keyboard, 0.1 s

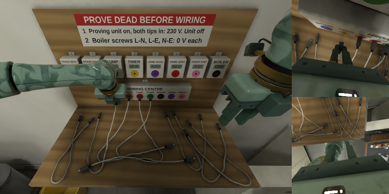R 205 227 195, -2 99 14, 100 1 8, 32. L -135 378 429, 1 92 40, 100 -1 1, 13. Base. Head 0 39. Camera 592, 0 63 78, 100 0 0

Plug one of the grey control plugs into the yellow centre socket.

L> w4 x12
